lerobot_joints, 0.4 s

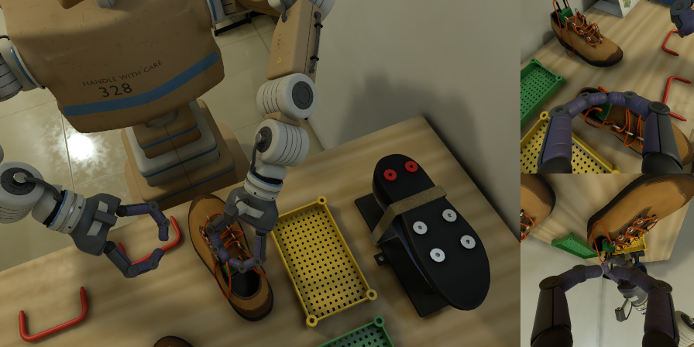R joints 122 27 -90 84 -56 16 14, 550 -64 197, 40 60 -69, -83 55 0, 12, tips 0 -15 130, 0 14 131. L joints 130 10 -134 72 -8 27 -146, 607 18 147, 39 -64 -67, -85 -52 0, 0, tips 0 9 130, 0 -7 131. Torso joints 300. Base. Camera 803 29 794, -45 15 -88, 42 91 -5
{"right_j1.pos": 122.0, "right_j2.pos": 27.3, "right_j3.pos": -90.2, "right_j4.pos": 84.3, "right_j5.pos": -55.8, "right_j6.pos": 16.0, "right_j7.pos": 14.2, "right_grip.pos": 10, "right_thumb_x.pos": 0.0, "right_thumb_y.pos": -14.7, "right_thumb_z.pos": 130.1, "right_index_x.pos": 0.0, "right_index_y.pos": 14.1, "right_index_z.pos": 130.5, "left_j1.pos": 130.1, "left_j2.pos": 10.5, "left_j3.pos": -134.3, "left_j4.pos": 71.7, "left_j5.pos": -7.8, "left_j6.pos": 27.3, "left_j7.pos": -146.0, "left_grip.pos": 0, "left_thumb_x.pos": 0.0, "left_thumb_y.pos": 8.7, "left_thumb_z.pos": 130.5, "left_index_x.pos": 0.0, "left_index_y.pos": -7.3, "left_index_z.pos": 131.2, "t1.pos": 300.4, "forward.pos": 0.0, "left.pos": 0.0, "turn_left.pos": 0.0}

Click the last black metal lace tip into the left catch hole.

{"right_j1.pos": 122.0, "right_j2.pos": 27.4, "right_j3.pos": -90.1, "right_j4.pos": 84.4, "right_j5.pos": -55.8, "right_j6.pos": 16.0, "right_j7.pos": 14.3, "right_grip.pos": 10, "right_thumb_x.pos": 0.0, "right_thumb_y.pos": -14.7, "right_thumb_z.pos": 130.2, "right_index_x.pos": 0.0, "right_index_y.pos": 14.5, "right_index_z.pos": 130.8, "left_j1.pos": 130.0, "left_j2.pos": 10.4, "left_j3.pos": -134.3, "left_j4.pos": 71.7, "left_j5.pos": -7.8, "left_j6.pos": 27.2, "left_j7.pos": -145.9, "left_grip.pos": 12, "left_thumb_x.pos": 0.0, "left_thumb_y.pos": 16.6, "left_thumb_z.pos": 130.3, "left_index_x.pos": 0.0, "left_index_y.pos": -16.2, "left_index_z.pos": 130.9, "t1.pos": 300.3, "forward.pos": 0.0, "left.pos": 0.0, "turn_left.pos": 0.0}
